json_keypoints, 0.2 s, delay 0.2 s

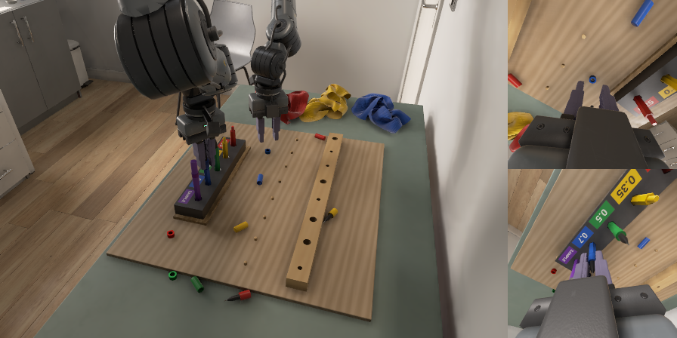R 61 -79 909, 0 0 -100, 62 78 0, 14. L 151 140 867, 1 0 -100, -87 -50 0, 31. Base. Camera 397 -755 1426, -25 77 -59, 95 30 -1
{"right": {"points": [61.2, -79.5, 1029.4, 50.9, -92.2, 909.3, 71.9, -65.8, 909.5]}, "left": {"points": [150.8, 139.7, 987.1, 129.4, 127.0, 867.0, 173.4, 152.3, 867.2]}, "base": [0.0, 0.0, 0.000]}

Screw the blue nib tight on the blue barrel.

{"right": {"points": [61.0, -79.0, 1028.3, 50.8, -79.0, 908.3, 70.8, -78.3, 908.3]}, "left": {"points": [150.5, 139.8, 987.1, 129.2, 127.0, 867.0, 173.2, 152.4, 867.2]}}
